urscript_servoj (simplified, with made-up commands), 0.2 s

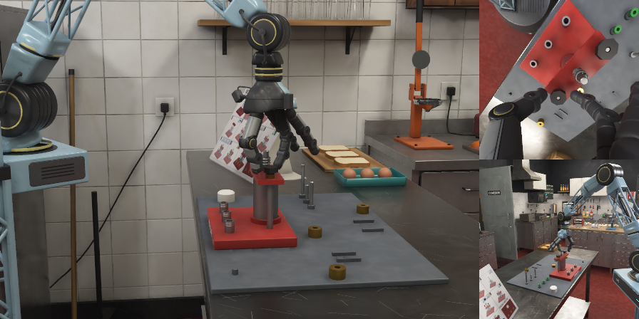R joints 53 24 -5 106 2 50 -63, 405 -520 190, 0 0 -100, 100 8 0, 43, tips 0 -34 176, 30 125 157, 0 32 178, -30 124 157. Torso joints 528. Base. Camera -505 -1506 465, 63 75 -20, 77 -64 0
servoj([0.9207, 0.4152, -0.0812, 1.8486, 0.0409, 0.8754, -1.1014])
rq_move(183)
set_thumb([0.000, -0.034, 0.176])
set_index([0.030, 0.125, 0.157])
set_middle([0.000, 0.032, 0.178])
set_ring([-0.030, 0.124, 0.157])
set_torso([0.528])
set_base([0.000, 0.000, 0.0000])

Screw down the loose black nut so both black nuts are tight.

servoj([0.9571, 0.4147, -0.0348, 1.8486, 0.0174, 0.8743, -1.2936])
rq_move(217)
set_thumb([0.000, -0.029, 0.174])
set_index([0.030, 0.122, 0.159])
set_middle([0.000, 0.023, 0.176])
set_ring([-0.030, 0.122, 0.159])
set_base([0.000, 0.000, 0.0003])
